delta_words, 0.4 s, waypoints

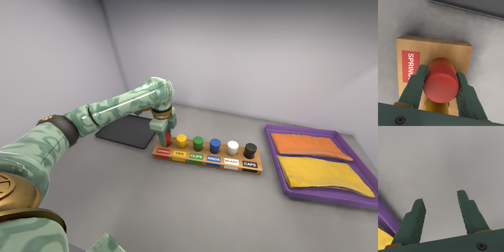R 402 380 54, 1 100 0, -39 1 -92, 45. L -90 434 415, 0 100 0, 30 0 95, 38. Base. Head 32 41. Camera 1288, 0 66 75, 100 0 0

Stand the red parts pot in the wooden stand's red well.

L near 1 open 16 B500500500 E499500
